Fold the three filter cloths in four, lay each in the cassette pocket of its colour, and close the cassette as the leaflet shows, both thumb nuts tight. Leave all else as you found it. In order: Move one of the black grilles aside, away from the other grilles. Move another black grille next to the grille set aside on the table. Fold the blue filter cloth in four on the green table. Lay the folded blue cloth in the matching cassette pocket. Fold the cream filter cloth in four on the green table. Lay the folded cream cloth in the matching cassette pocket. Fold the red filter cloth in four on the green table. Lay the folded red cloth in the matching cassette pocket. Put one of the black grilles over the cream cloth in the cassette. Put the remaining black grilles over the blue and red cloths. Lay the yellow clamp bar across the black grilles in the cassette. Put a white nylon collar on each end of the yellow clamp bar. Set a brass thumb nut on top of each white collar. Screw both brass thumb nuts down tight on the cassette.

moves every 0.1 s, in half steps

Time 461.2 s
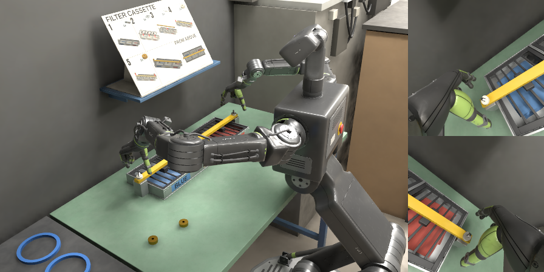C529 R527699686500600500419500558096t515488623i524606624m506606626r490541566l478539560e622656689 L433697563500600500580500440095t516510624i522396625m504406626r490460566l478461560e484637480

Lt499504499m502482500
hold
hold
hold
hold
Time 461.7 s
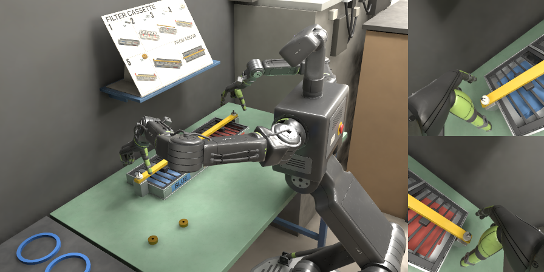C529 R527699686500600500419500558096t515488623i524606624m506606626r490541566l478539560e622656689 L433697563500600500580500440096t515512623i523398625m506394626r490460566l478461560e484637480

R500494470500496500500t500502501i500497501m500497500 L516494493t500499501i500498500m500501500
R498490440500492500500t500505501i500494501m500495499 L529490488t500494502i500501500m500503500r500500499l501500499
R497488428500490500500 L535488486t500496501i500502500m500505500r500500501l501500500
R497488428500490500500t500506501i500494501m500495500 L537490486t500493501i500505500r500500501
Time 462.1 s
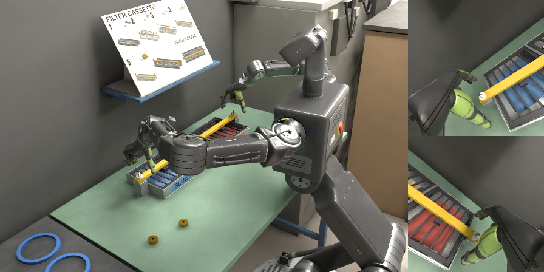C529 R526698676500600500416500554094t515492624i524600625m506602625r490541566l478539560e619656689 L437696562500600500580500440096t515509624i523399625m506396626r490460566l479461559e486637476

R495490428500492500500t500505501i500498501m500498501e466494504 L537492486m500504500r500500501
R495490428500490500500t500508502i500496501m500496501r500500498l500500498 L535490488i500504500m500504500
R497490428500490500500t500501500i500500499m500499500r500499500l501500500 L535490486500500500500i500504500m500504500
R497490428500490500500t500504501i500498500m500497500r500500499l501500499 L535490486i500505500m500504500
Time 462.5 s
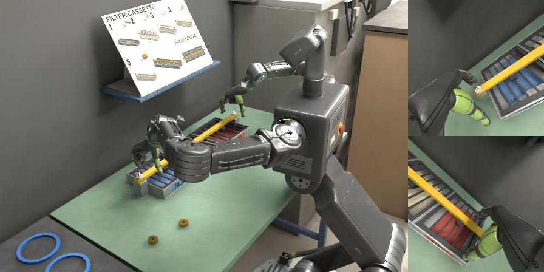C529 R525696661500600500413500549083t515499625i524596626m506598626r490540565l479539559e612656690 L445694559500600500580500440086t515504625i523404625m506401626r490460566l479461560e489638471

R491494424500488500500t500500499i500498500m500496500r500500501l500500501 L533496488m500504500e513500483
R485498421500486500500t500501499i500495500m500495500 L531502490t500499499i500503500m500504500e511500485
R483500421500486500500t500500499i500496500m500496500 L529504490t500496500m500504500
R483500419500486500500t500503500i500497500m500495500 L529506488t500495500i500503500m500505500
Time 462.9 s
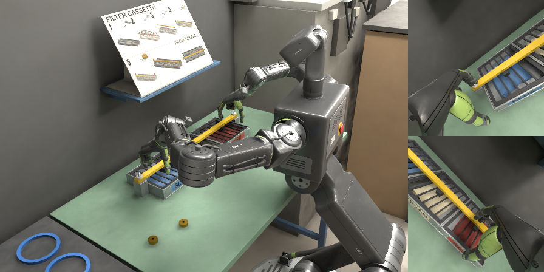C529 R522695644500600500408500540078t515500624i524592626m506593626r490540566l478539559e598656689 L451695556500600500580500440079t515502625i523409625m506406626r490460566l479461560e491639467

R485500419500486500500t500505500i500496500m500496500e423496485 L531504490t500496500m500505500
R485500419498486500500m500495500 L533502490t500496500i500504500m500505500
R485500419498486500500t500504500i500497500 L531502490t500496500
R483500419500484500500t500504500i500496500m500496500 L532504492t500496500i501504500m500504500
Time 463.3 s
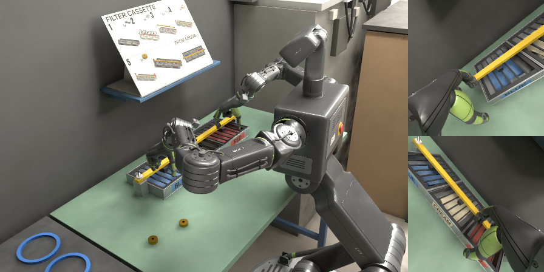C529 R518696626500600500405500530069t515505625i524589626m506588626r490540566l478539560e581656685 L458696554500600500580500440069t515497625i523413625m506412626r490460566l479461560e494641464

R483500421500484500500t500504500 L532504492t500496500
R483500421500486500500i500499500r500500499l501500499 L529504490t500496500i500504500m501504500
R485500421500486500500t500503500i500497500m500497500r499500500l501500500e427494457 L531502490t500496500
R485500419500486500500i500499500e429492451 L532502492t500499500i500501500m500501500r500500499
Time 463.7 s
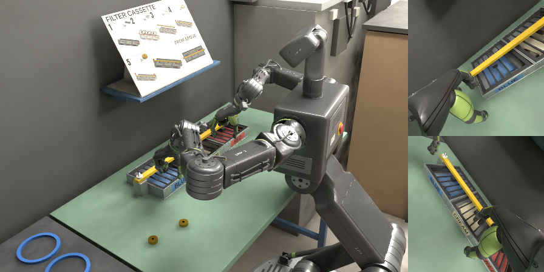C529 R513696609500600500402500519062t515508625i523586626m506585626r490540565l479539559e564656677 L464697551500600500580500440060t515492625i524417625m507416626r490460566l479461560e496644461

R485500421500486500500t500506500i500497500m500496499r500500498l500501498e435494450 L531502490t500494500i500503500m500503499r500500498l500500498
R485500427498486502500t499500500i500500499m500499500r500500501l500500501 L530504492t500499500i500501500m500501500r500500499l499500500
R493498454t500505500i500497500m500497500r500500499l500500499 L520502497t500495500i500503500m500503500r500500499l500500499
R501500486t500501500m500499500r500500501l500500501 Lt500499500i500501500m500501500r500500501l500500501
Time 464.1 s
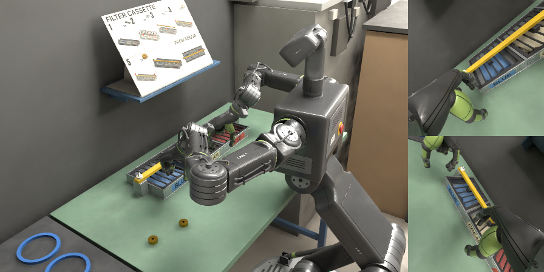C529 R510696594500600500401500510056t515512625i523583625m506582625r490540565l479539559e552655667 L469698549500600500580500440055t515489625i524418625m506418625r490460565l478461559e498645459

R502498502500500500500t500504499m500498499 Lt500494500i500503500m500503500r500500499l501500499
Rt500499500m500501500r500500501 Lt499500500i500499500m500499500r500500501l500500501
Lt500501500i500499500m500499500
Ll500500501
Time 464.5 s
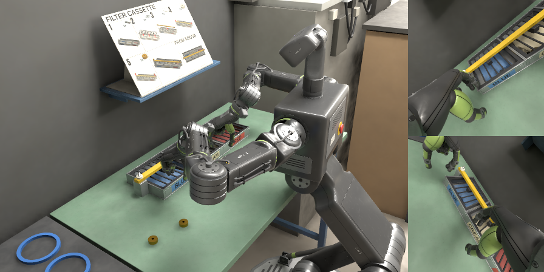C529 R510696594500600500401500510053t515513624i523581626m506581625r490540566l478539559e552655667 L469698550500600500580500440052t515486625i524419625m506419625r490460566l478461559e498645459

B499503500
B497511500
B495522500
B492533500
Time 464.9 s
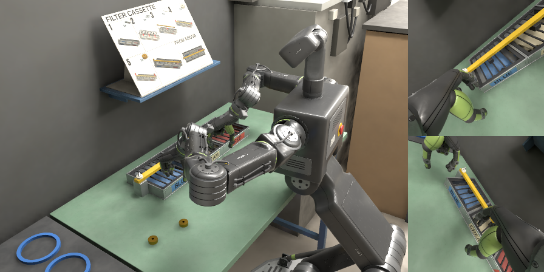C529 R509696591500600500401500510054t515512625i523581626m506582625r490540566l478539559e551655662 L468698546500600500580500440054t515487625i524419625m506418625r490460566l478461560e497645454

B490542500
B488549499
B487553499
B487555500
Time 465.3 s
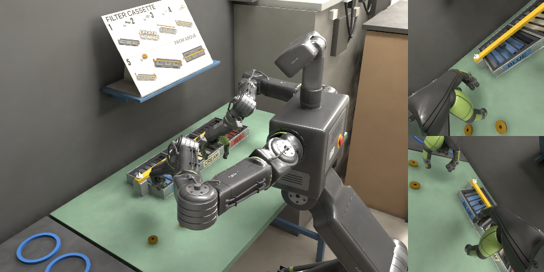C529 R503696570500600500401500510054t515512625i523581626m506582625r490540566l478539559e545655642 L462698525500600500580500440054t515487625i524419625m506418625r490460566l478461560e491646434

B487554500
B488551500
B489545500
B491537500
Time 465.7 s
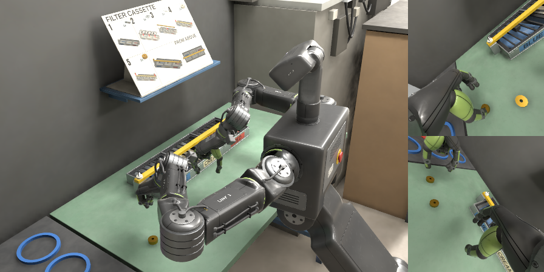C529 R496696550500600500401500510054t515512625i523581626m506582625r490540566l478539559e538655621 L455698505500600500580500440054t515487625i524419625m506418625r490460566l478461560e483645413

B493527499
B496515499
hold
hold
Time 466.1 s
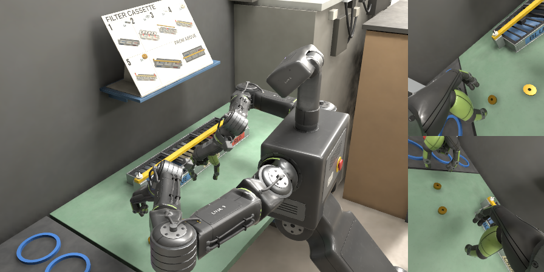C529 R494696540500600500401500511054t515512625i523581626m506582625r490540566l478539559e537655614 L453698496500600500580500440054t515487625i524419625m506418625r490460566l478461560e481645406

hold
hold
hold
hold
